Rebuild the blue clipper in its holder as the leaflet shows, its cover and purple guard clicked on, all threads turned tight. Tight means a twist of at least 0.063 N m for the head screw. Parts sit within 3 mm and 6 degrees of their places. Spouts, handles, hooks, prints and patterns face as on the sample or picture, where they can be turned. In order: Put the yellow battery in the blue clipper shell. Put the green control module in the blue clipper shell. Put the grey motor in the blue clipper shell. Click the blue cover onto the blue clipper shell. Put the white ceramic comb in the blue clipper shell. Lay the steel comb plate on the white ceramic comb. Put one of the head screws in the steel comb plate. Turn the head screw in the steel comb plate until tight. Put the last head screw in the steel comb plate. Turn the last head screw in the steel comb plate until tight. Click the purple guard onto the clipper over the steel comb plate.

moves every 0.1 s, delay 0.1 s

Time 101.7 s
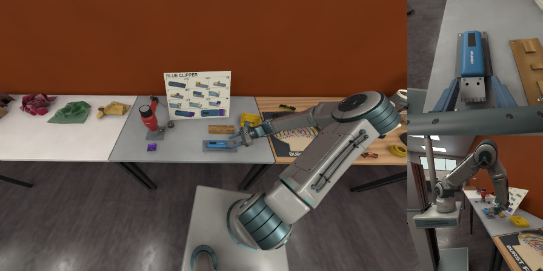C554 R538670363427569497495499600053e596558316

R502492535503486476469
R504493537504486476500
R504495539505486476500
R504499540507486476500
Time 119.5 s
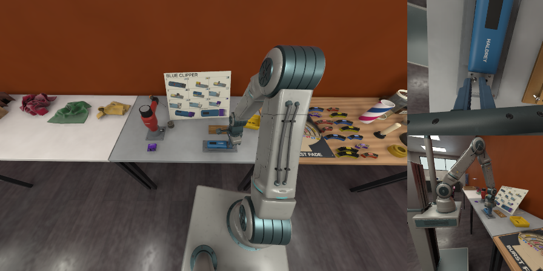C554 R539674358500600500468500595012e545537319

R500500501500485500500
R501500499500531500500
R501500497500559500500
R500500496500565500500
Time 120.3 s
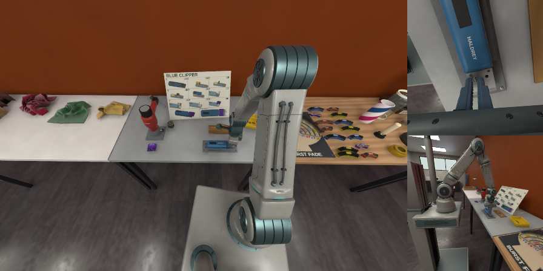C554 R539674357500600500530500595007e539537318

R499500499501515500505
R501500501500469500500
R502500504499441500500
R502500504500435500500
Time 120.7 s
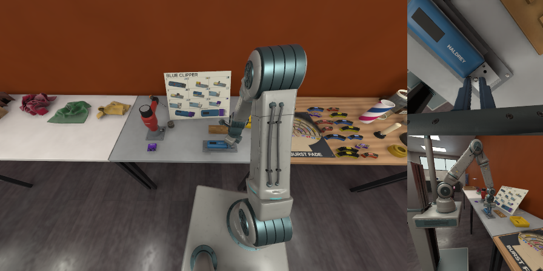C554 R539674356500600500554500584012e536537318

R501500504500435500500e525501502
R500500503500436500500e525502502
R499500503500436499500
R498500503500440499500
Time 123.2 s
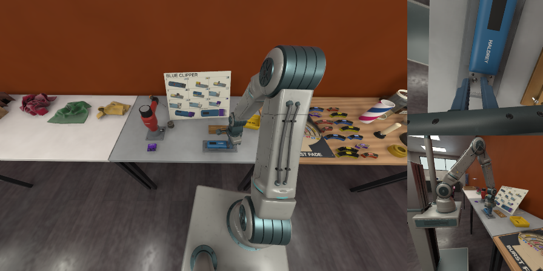C554 R539675357500600500475500597012e544537318

hold
hold
R501499500500500500488
hold
hold
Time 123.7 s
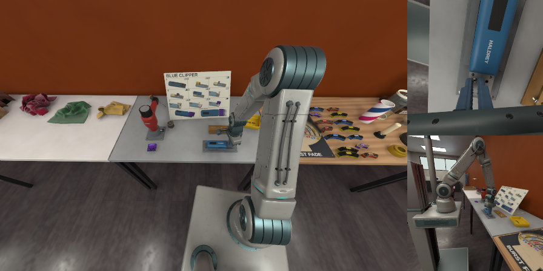C554 R539675357500600500475500597007e544537318

R500499500
R500499500501503500500
R500499499501512501500
R500499499500521501500
R500499499500526500500
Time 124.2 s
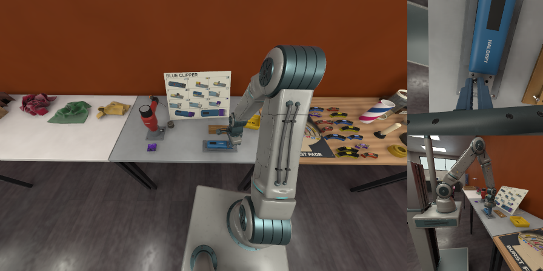C554 R539674357500600500481500598007e544537318

R500499498500528500500
R500499498500528500500
R500500498500528500500
R499499498500527500500
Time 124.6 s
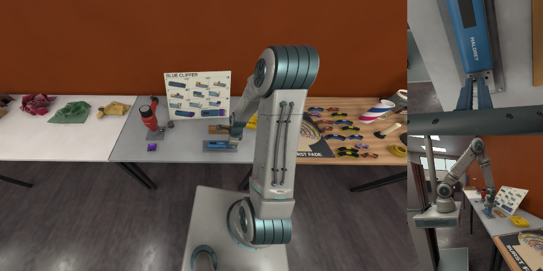C554 R539674357500600500518500598007e540537318

R500500500500499500500
hold
hold
hold
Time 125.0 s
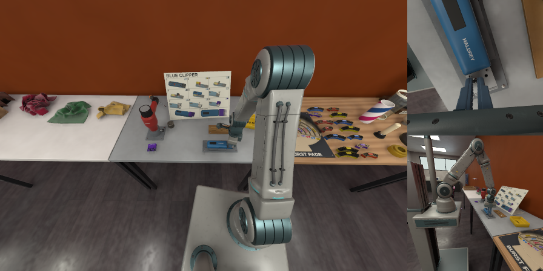C554 R539675357500600500527500596007e539537318

hold
R500499499500517500500
R500499498500534500500
R499499497501543500500
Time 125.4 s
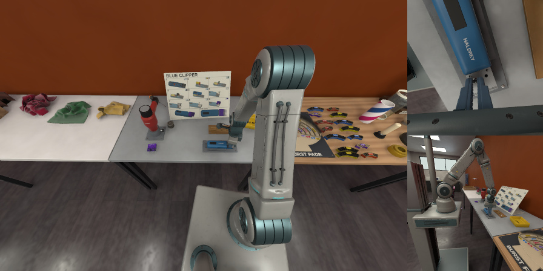C554 R539675356500600500533500594007e538537318

R499499498501537500510
R500500500500497500505
hold
hold
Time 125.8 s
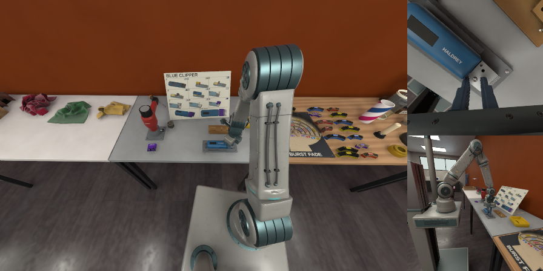C554 R539674356500600500559500581012e535537318

hold
hold
hold
hold
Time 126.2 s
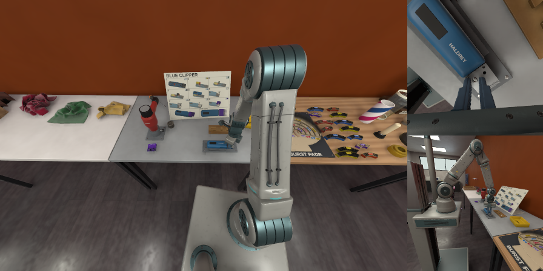C554 R539675356500600500557500582012e535537318

R501499501500483500500
R502499502500467500500
R502499502500458500500
R501500502500460499488
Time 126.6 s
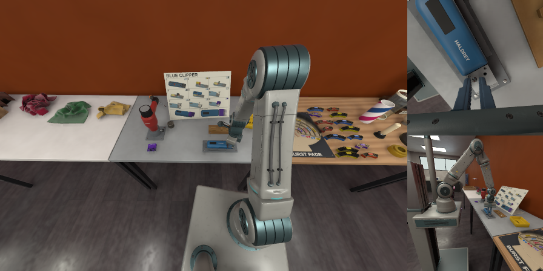C554 R539674356500600500538500592012e537537318

R500500501500473500500
hold
hold
R500500500500502500500
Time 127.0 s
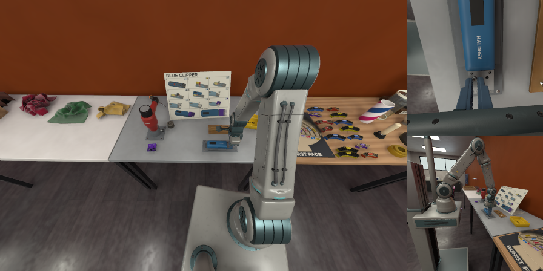C554 R539674357500600500500500600007e541537318

R500500499500511500500
R499500499500521500500
R499500498500527500500
R499500498500528500500
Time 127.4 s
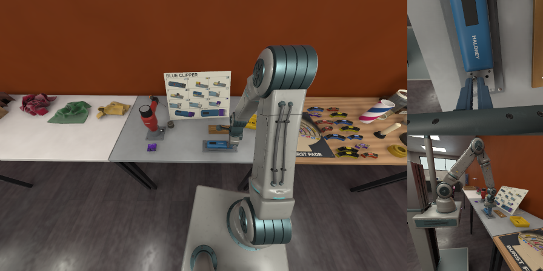C554 R539674357500600500514500599007e540537318

R499500498500528500500
R499500499500527500500e493500500
R499500499500527500500
R499500499500526500500
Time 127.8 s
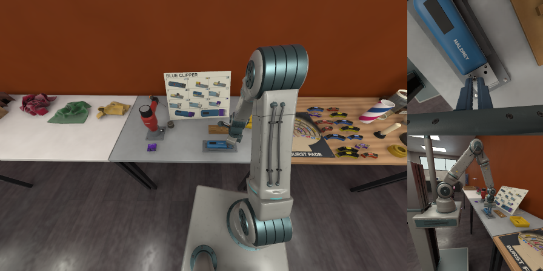C554 R539674356500600500550500586007e536537318

R499500499500517500500
hold
hold
R499500500500506500500
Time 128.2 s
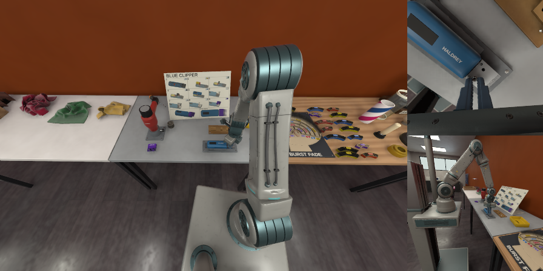C554 R539674356500600500570500571007e533537317

R499500500500507500510
R500500501500484500505
R502500502500456500500
R503500503500439500500
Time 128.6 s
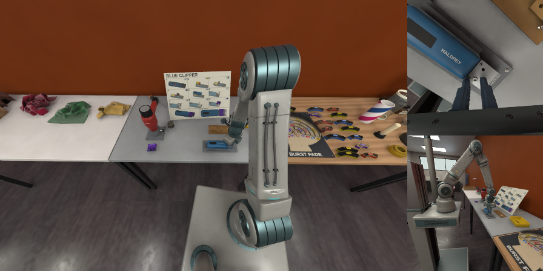C554 R539674356500600500569500573012e533537318

R502499504500436500500
R500499504500436500500
R500500504500436500500e525502502
R499501503499436500500e525503502
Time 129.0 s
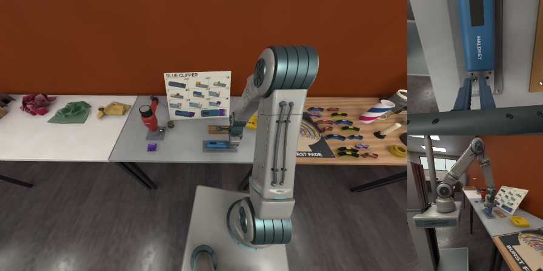C554 R539674357500600500490500599012e542537318

R499500503500444499488
R499500500500485500500
R501500498500531500500
R501500497500559500500
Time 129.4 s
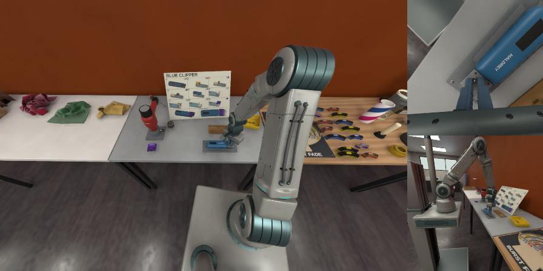C554 R539674358500600500431500572007e548538318

R501499496500565500500
R500499496500565500500
R499499496500564500500e481499498
R498500497500564500500
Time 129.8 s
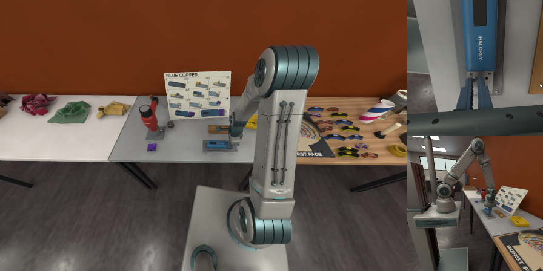C554 R539674357500600499508501600007e540537318

R498500497501556500510
R499499499501515500505
R501499501500469500500
R503500504500441500500
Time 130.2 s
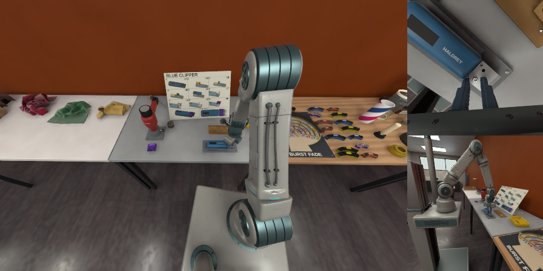C554 R539674356500600500567500574013e534537317

R502500504500435500500
R500500504500435500500
R500500503500436500500
R500500503500436500500e524503502
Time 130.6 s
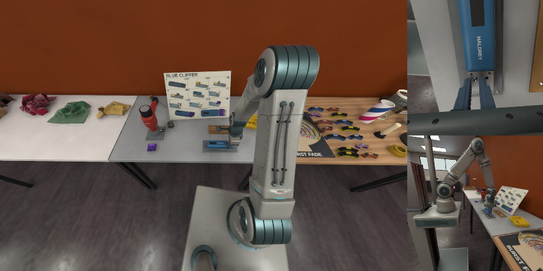C554 R539674357500600500490500599012e542537318

R499500503500444499488
R500500501500485500500
R501500498499531500500
R501500496499559500500
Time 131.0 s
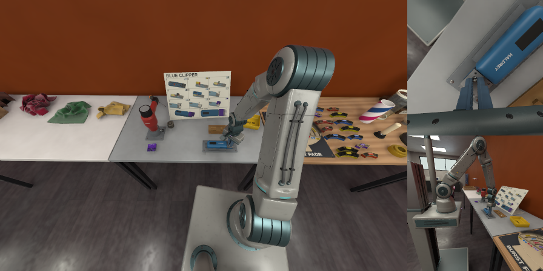C554 R539674358500600500431500572007e548538318

R500500496500565500500
R500500496500565500500e480499499
R499500496500564500500e481499499
R498500497500564500500
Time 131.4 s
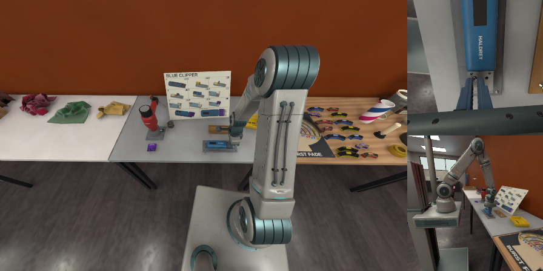C554 R539674357500600500508500600007e540537318

R498500497500556500510
R499500500500515500505
R501501502500469500500
R503500503500441500500
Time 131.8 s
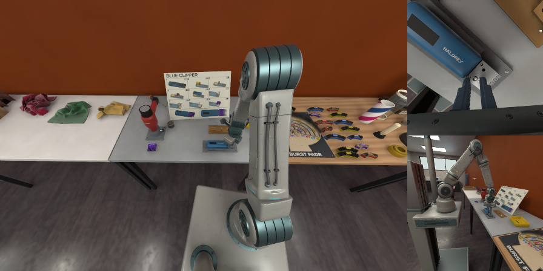C554 R539674356500600500567500574012e534537318

R502500503500435500500
R500500504500435500500
R500500504500436500500e524502502
R499500503500436500500e525502501
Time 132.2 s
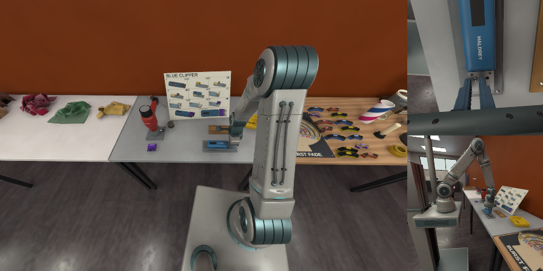C554 R539674357500600500489500599012e542537318

R499500502500444500488
R500500501500485500500
R501500498500531500500
R501500497500559500500
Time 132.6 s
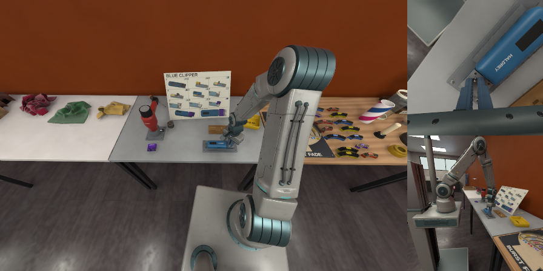C554 R539674358500600500431500572007e549538319

R501500496500565500500
R500500496500565500500
R499500496500564500500
R498500497500564500500e480500498
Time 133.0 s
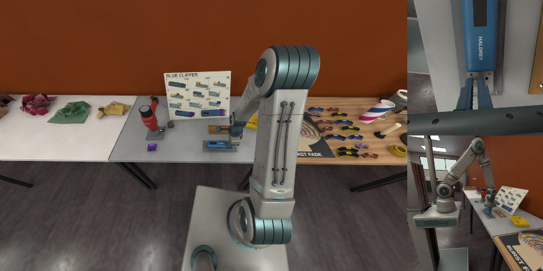C554 R539674357500600500508500600007e540537318

R498500497500556500510
R500500499500515500505
R501500502500469500500
R503500504500442500500
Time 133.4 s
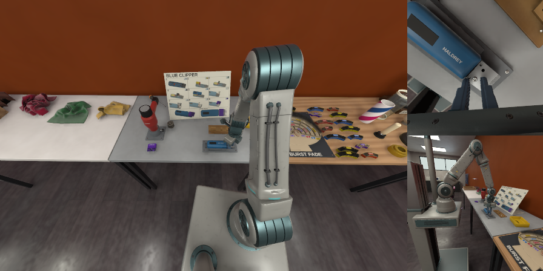C554 R539674356500600499567501574015e534537317

R502499504500436500500
R500499503500435500500
R500500503500435500500
R499500503500436500500e524502502
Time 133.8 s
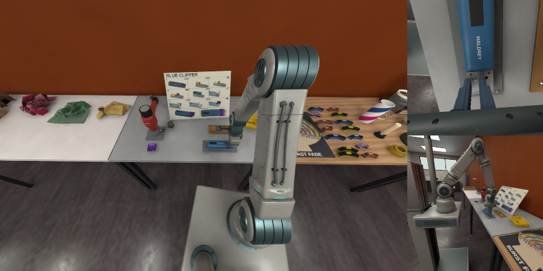C554 R539674357500600500490500599012e542537318

R499500503500440500500
R499500502500461500500
R500500501500483500500
hold
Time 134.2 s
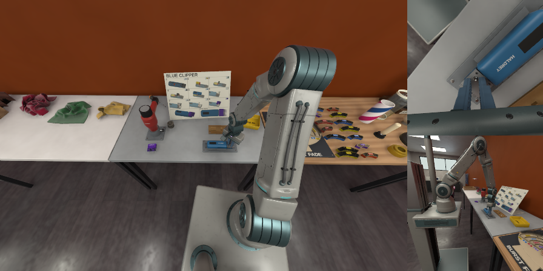C554 R539674358500600500423500564012e550538319

hold
R500500500
R500500499500514500488
R501500498500537500500
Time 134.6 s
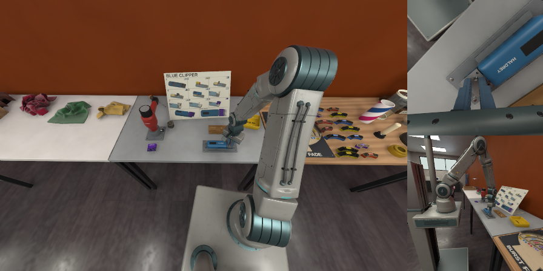C554 R539674358500600500421500562012e550538319

R501500497500556500500
R501500496500564500500
R500500496500565500500
R499500496500564500500
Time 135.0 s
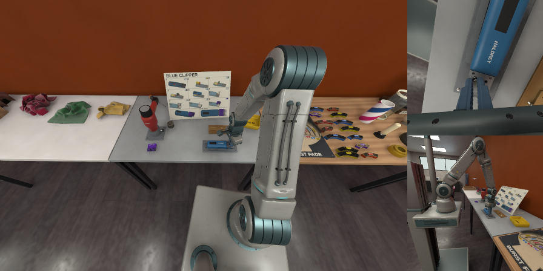C554 R539674357500600500475500597007e543537318

R499500497500555500500e484499498
R499500498500539500500
R499500499500527500500
R499500499500522500500
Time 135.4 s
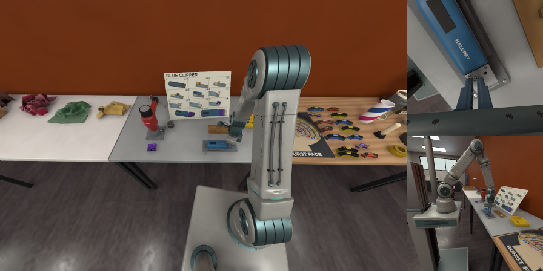C554 R539674356500600499548500588007e536537318

R499500499500521500500
R499500499500521500500
R500500500500503500510
R501500501500472500505
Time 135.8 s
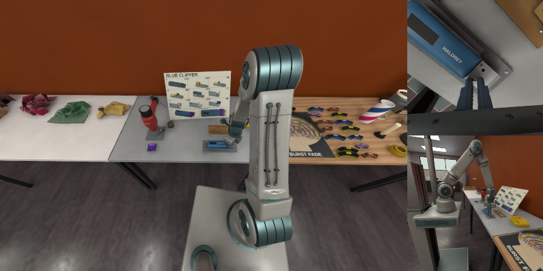C554 R539674356500600499572500569007e533537317

R502501502500446500500
R502500504500437500500
R501499504500435500500
R500500504500436500500e525501502
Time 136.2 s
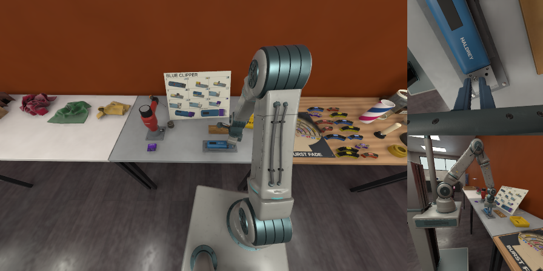C554 R539674357500600500523500597012e538537318

R500500503500436500500
R499500503500436500500
R499500502500462500488
R500500500500510500500
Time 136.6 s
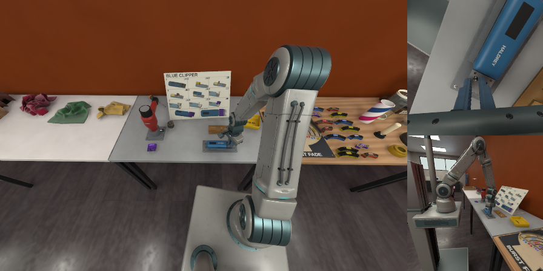C554 R539674358500600500439500579012e547538318

R501500498500548500500
R501500497500563500500
R501500496500565500500
R500500496500565500500
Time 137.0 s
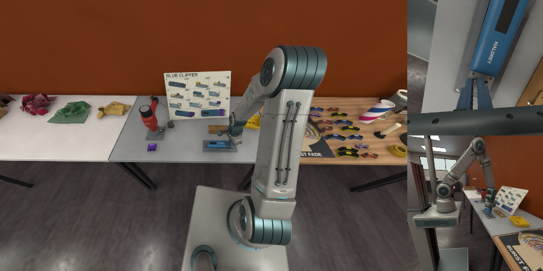C554 R539674357500600500474500597007e543537318

R499500496500564500500e481499498
R498500497500564500500
R499500498500538500510
R500500500500490500505
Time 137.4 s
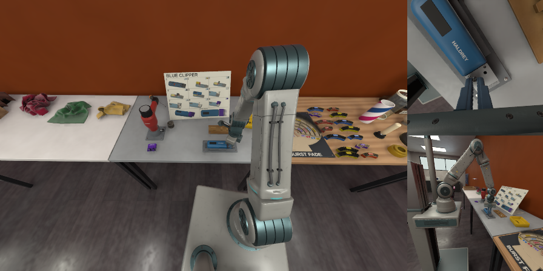C554 R539674356500600500560500580007e535537318

R502500502500452500500
R502500504500437500500
R501500504500435500500
R500500503500435500500
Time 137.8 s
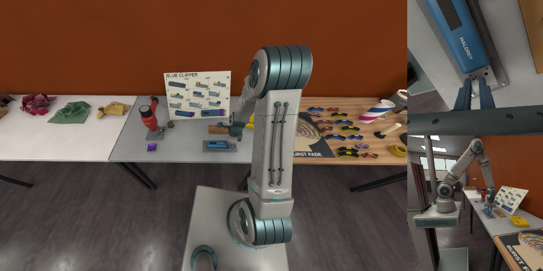C554 R539674357500600500523500597012e539537318

R500500503500436500500
R499500503500436500500e524503502
R499500502500463500488
R500500500500510500500
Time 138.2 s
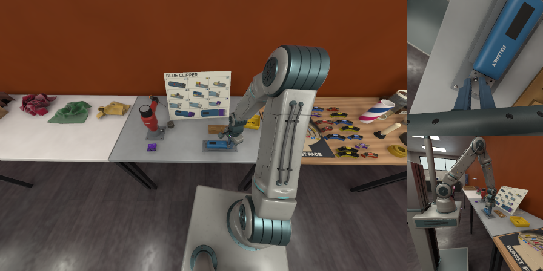C554 R539674358500600500439500579012e547538319

R501500498500548500500
R501500496500563500500
R500500496500565500500
R500500496500564500500
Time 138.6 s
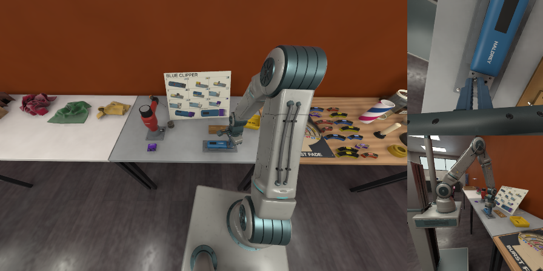C554 R539674357500600500475500597007e544537318

R499499497500564500500
R498499497500564500500e481500498
R498500498500547500510
R499500499501515500505
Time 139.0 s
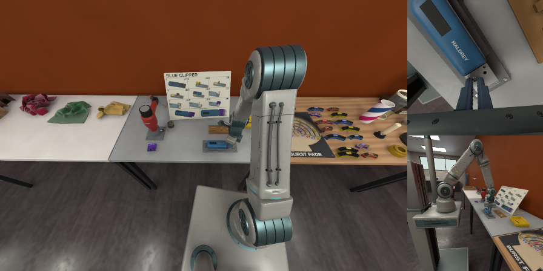C554 R539674356500600499559500580007e535537318

R501501500500489500500
R501500501500479500500
R502499501500478500500
R501500501500478500500
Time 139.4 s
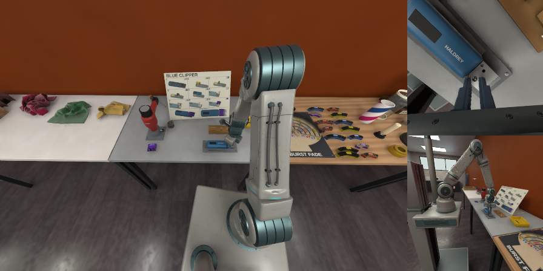C554 R539674356500600500562500579012e535537318

R501500502500470500500
R501500503500454500500
R501500503500441500500
R500500503500436500500
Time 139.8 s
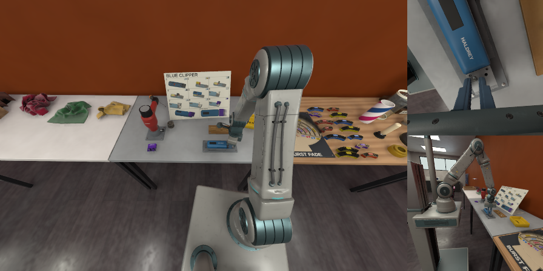C554 R539674357500600500522500597012e539537318

R499500503500436500500
R498500503500436500500
R499500502500463500488
R501500500500510500500e500500500
